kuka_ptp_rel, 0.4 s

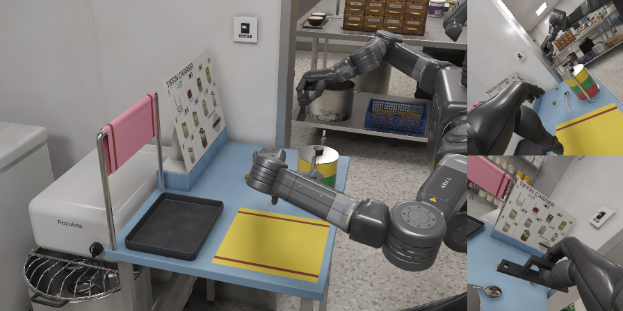R joints 103 53 -85 136 -134 89 -89, 454 -165 1082, 36 5 -93, 93 -14 35, 0, tips 16 44 122, 23 54 125, 5 49 123, -10 44 56, -22 42 51. L joints 69 71 -62 95 144 -64 -71, 449 248 1029, 9 -49 -87, -15 85 -50, 96, tips 15 12 123, 21 -106 124, 4 -106 125, -13 -107 122, -28 -104 102. Torso joints 279. Base. Camera 234 1314 1642, 26 -85 -45, -96 -29 0

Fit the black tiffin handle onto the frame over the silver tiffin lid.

R: PTP_REL {A1 1.55, A2 -12.46, A3 -1.14, A4 1.62, A5 1.83, A6 11.98, A7 12.23}
L: PTP_REL {A1 -0.38, A2 -0.09, A3 -0.14, A4 -0.14, A5 0.03, A6 0.14, A7 -0.40}
SET_torso({t1 2.8})
